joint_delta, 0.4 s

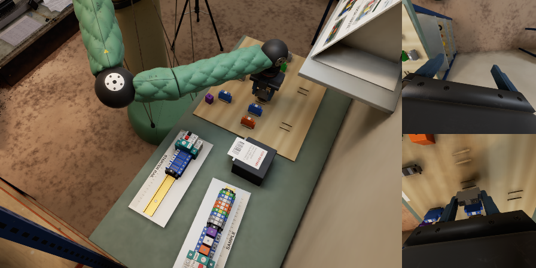R joints 62 27 -82 99 -116 89 -38, 720 11 70, 1 0 -100, 95 32 0, 53. L joints 6 106 -25 128 91 -65 34, 499 548 253, 0 0 -100, 0 100 0, 110. Torso joints 865. Base. Camera 1075 -625 953, -37 34 -86, 67 74 0

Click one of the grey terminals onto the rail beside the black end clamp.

R519577521552535514471492 B500500500
